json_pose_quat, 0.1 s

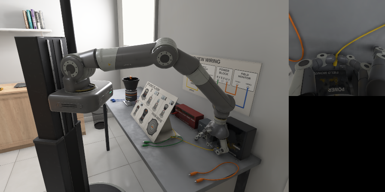R 731 109 6, -2 3 -100, -50 86 4, 3, tips 0 -16 157, 30 112 167, 0 11 159, -30 112 167. Base. Camera 463 -691 579, -14 93 -33, 99 15 1
{"arm": {"position": [0.731, 0.109, 0.006], "rotation": [0.005, 0.261, -0.965, -0.017], "gripper": 0.003, "thumb": [0.000, -0.016, 0.157], "index": [0.030, 0.112, 0.167], "middle": [0.000, 0.011, 0.159], "ring": [-0.030, 0.112, 0.167]}, "base": [0.000, 0.000, 0.000]}

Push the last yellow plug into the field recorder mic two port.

{"arm": {"position": [0.732, 0.108, 0.011], "rotation": [0.005, 0.261, -0.965, -0.014], "gripper": 0.000, "thumb": [0.000, -0.003, 0.149], "index": [0.030, 0.104, 0.172], "middle": [0.000, -0.009, 0.145], "ring": [-0.030, 0.105, 0.172]}}
